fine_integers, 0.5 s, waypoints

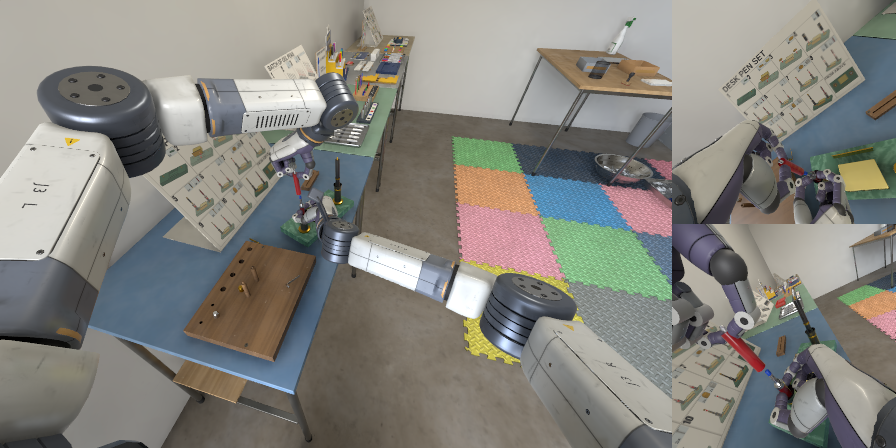R 656 222 870, 29 85 -44, 94 -33 0, 5, tips 17 29 106, 19 54 108, 6 44 74, -10 41 66, -21 39 59. L 643 223 976, 0 0 -100, -11 -99 0, 1, tips 17 -34 106, 19 -57 108, 7 -44 63, -10 -43 56, -22 -42 51. Head 12 44. Camera 131 16 1348, 71 15 -69, 20 -98 0
65582,22176,87039,-18288,-12969,-11404,521,1732,2873,10576,1887,5399,10758,633,4389,7412,-964,4061,6556,-2149,3906,5935,64302,22317,97615,-31364,1771,-71,144,1747,-3438,10617,1921,-5718,10814,651,-4446,6292,-993,-4334,5552,-2180,-4191,5054,2059,7631

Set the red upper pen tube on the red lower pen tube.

65473,22298,87136,-18373,-12897,-11461,0,1818,3852,10314,2129,4330,10230,634,4390,6880,-959,4058,6028,-1996,3909,5514,64570,22013,97815,-31390,1213,-71,78,1811,-4208,10193,2047,-4823,10270,653,-4426,6353,-1006,-4362,5532,-2142,-4191,5054,2053,7630
